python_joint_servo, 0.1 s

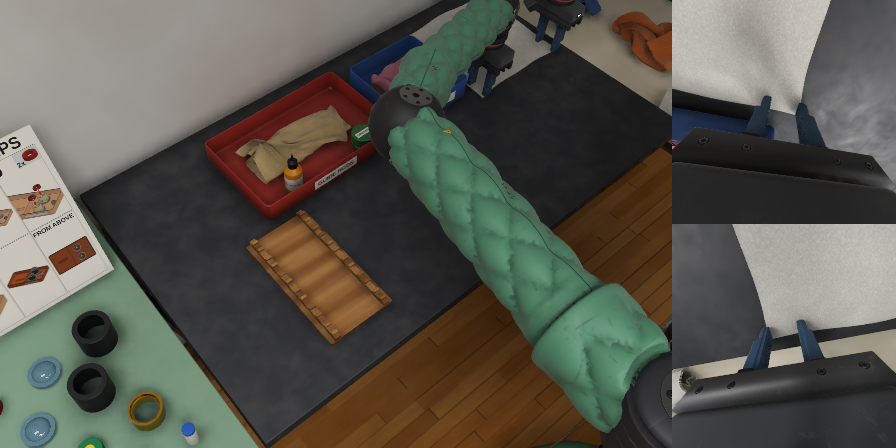R joints 85 62 -97 86 88 -78 -65, 828 -536 15, 0 0 -100, 100 1 0, 36. L joints 88 -6 -103 63 94 -77 -21, 823 -301 16, 0 0 -100, -100 0 0, 36. Torso joints 675. Base. Camera 106 683 1091, 46 -37 -81, -62 -78 0
right.servo_j([1.484, 1.078, -1.691, 1.507, 1.528, -1.364, -1.140])
right.gripper.move(0.036)
left.servo_j([1.542, -0.109, -1.806, 1.104, 1.641, -1.343, -0.359])
left.gripper.move(0.036)
torso.move(0.675)
base.move(0.000, 0.000, 0.000)

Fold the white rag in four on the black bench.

right.servo_j([1.480, 1.077, -1.691, 1.504, 1.527, -1.360, -1.142])
left.servo_j([1.537, -0.110, -1.807, 1.102, 1.637, -1.340, -0.359])
